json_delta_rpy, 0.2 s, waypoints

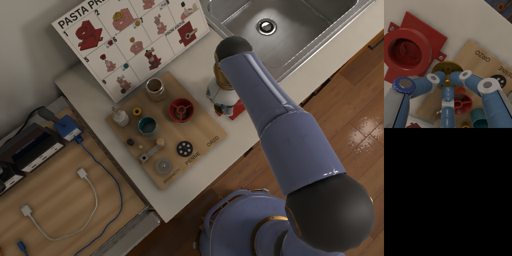R 458 -101 1032, 1 0 -100, -13 99 0, 6, tips 0 -12 146, 9 5 146, -9 5 146. Base. Camera 258 127 1759, 26 -15 -96, -59 -81 -3

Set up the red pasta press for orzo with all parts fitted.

{"arm": {"position": {"x": 14.5, "y": -50.1, "z": 2.0}, "rotation": {"roll": -0.5, "pitch": 0.3, "yaw": 2.3}, "grip": 0.00, "thumb": {"thumb_x": 0.0, "thumb_y": 14.2, "thumb_z": -7.4}, "index": {"index_x": -18.7, "index_y": -10.1, "index_z": -11.9}, "middle": {"middle_x": 18.0, "middle_y": -11.8, "middle_z": -13.0}}, "base": {"forward": 0.0, "left": 0.3, "turn_left": 0.0}}
